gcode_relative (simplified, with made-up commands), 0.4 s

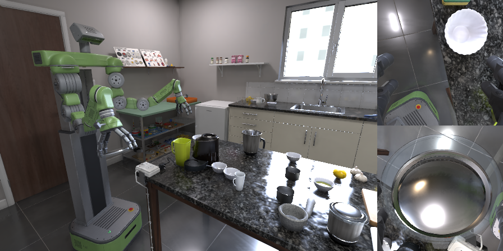R 541 -369 294, 32 -12 -94, -94 -18 -30, 126, tips 18 -76 145, 18 80 143, -18 80 143, -18 -78 144. L 489 523 278, 24 18 -95, 85 -51 11, 112, tips 18 64 147, 18 -64 146, -18 -64 146, -18 64 146. Base. Camera 1127 -997 628, -35 89 -27, 93 36 -1

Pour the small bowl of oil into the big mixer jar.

T1 G91 G1 X1.4 Y0.5 Z-0.6
T1 M100 (index) 0.0 -1.1 -0.2
T1 M100 (middle) 0.0 -1.1 -0.2
T1 M100 (ring) 0.0 -2.0 0.5
T2 G91 G1 X1.4 Y0.5 Z-0.9 A0.0 B0.0 C0.0 S112.2
M100 (base) 8.1 60.3 -7.7
